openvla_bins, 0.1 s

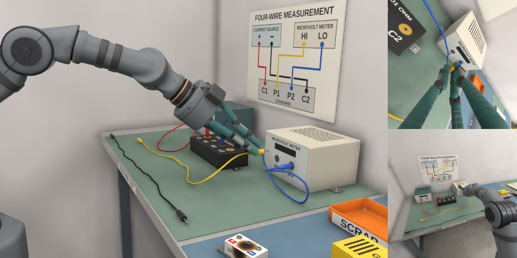R 138 43 827, 77 58 27, 56 -82 15, 14. Base. Camera 333, 0 -97 -24

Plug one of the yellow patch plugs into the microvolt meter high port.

130 132 132 128 123 126 0 128 128 128
